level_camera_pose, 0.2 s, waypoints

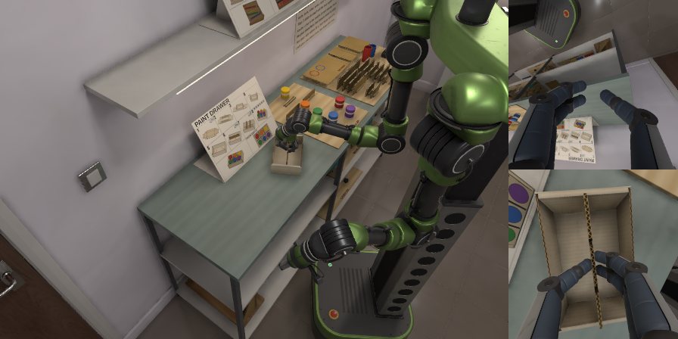R 130 1136 1174, 14 95 27, 98 -10 -15, 0, tips 0 -8 145, 12 8 147, -12 8 146. L 102 986 533, -12 92 36, -90 5 -43, 20, tips 0 19 145, 12 -18 147, -12 -18 147. Base. Camera 2062, -1 74 68, 100 2 0
R532784543514595527598490485000t500500500i500500500m500500500 L525747383488592536410505457020t500500500i500500500m500500500 B500500500

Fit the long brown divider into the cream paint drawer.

R532790543514595528598490485000t500514493i500487494m500488495 Lt500502500i500500501
